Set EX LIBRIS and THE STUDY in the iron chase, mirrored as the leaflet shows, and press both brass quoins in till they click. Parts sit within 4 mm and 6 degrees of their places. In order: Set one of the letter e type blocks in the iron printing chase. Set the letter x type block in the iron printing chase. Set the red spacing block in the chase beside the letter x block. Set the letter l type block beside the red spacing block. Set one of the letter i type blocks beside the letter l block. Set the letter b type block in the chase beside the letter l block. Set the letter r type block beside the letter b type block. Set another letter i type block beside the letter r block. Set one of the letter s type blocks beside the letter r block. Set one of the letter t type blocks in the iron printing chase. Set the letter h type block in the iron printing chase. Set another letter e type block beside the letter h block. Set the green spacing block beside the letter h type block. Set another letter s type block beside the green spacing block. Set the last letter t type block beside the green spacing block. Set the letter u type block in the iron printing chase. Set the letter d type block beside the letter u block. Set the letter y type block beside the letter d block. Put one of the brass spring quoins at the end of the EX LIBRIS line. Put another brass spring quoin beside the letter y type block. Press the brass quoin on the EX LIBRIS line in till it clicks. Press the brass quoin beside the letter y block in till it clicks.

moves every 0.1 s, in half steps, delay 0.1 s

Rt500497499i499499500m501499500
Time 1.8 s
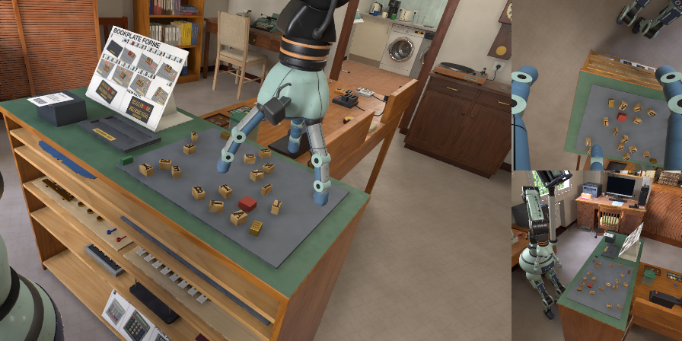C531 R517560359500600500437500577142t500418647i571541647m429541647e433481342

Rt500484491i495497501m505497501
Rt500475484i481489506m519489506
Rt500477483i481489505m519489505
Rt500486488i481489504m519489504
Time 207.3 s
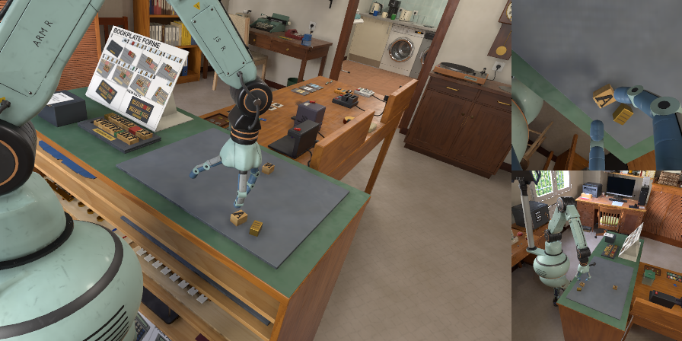C531 R504617419499600501596501471101t500389626i528516647m473516647e449493395

R531526472
R513518491
hold
hold
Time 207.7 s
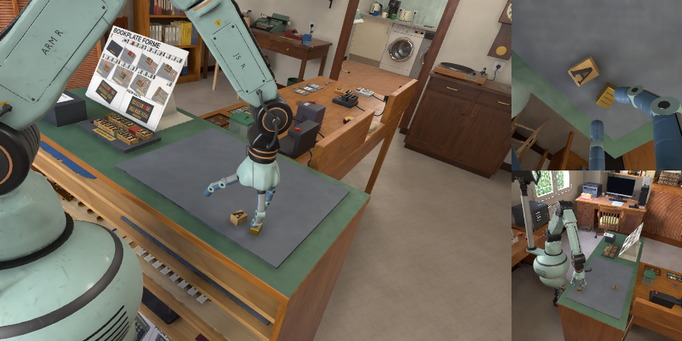C531 R515621408499600500596501472101t500389626i528516647m473516647e457496393

hold
R503518503499504499500
R505534503499508499500
R505536503500506500500
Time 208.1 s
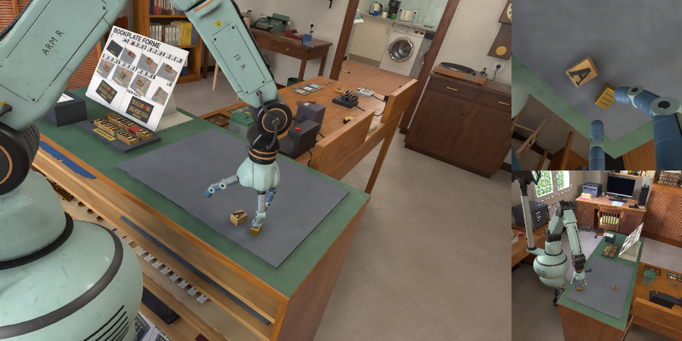C531 R515622409500600500596500471101t500389626i528516647m473516647e458497393

R501528501
R499516499
hold
R500500500
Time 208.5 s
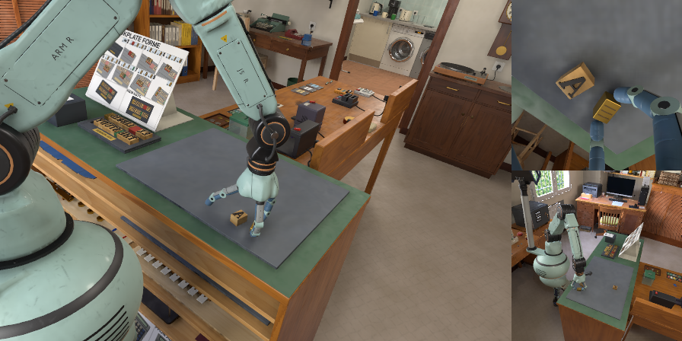C531 R516629409500600500595500468101t500389626i528516647m473516647e461500395

hold
Ri497498500m504497500
hold
Ri497498500
Ri496498500m503498500
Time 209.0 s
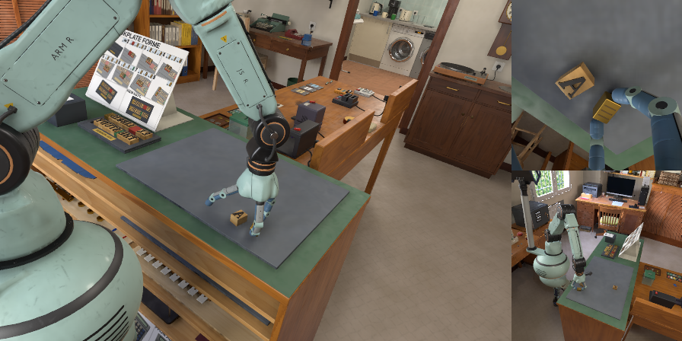C531 R516629409500600500595500468096t500389626i525514647m476514647e461500395

Rm504498500
Ri496498500m505497499
Ri496498500m506497498
Ri495498499m507498498
Ri494498499m507499498
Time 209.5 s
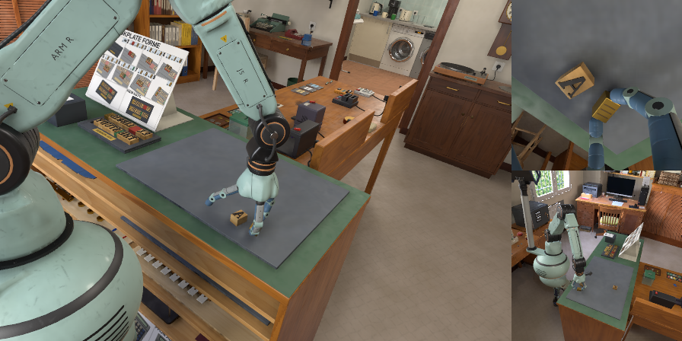C531 R516629409500600500595500468094t500389626i524513647m477512647e461500395

Ri493498498m508500498
Ri492499498m508501498
hold
hold
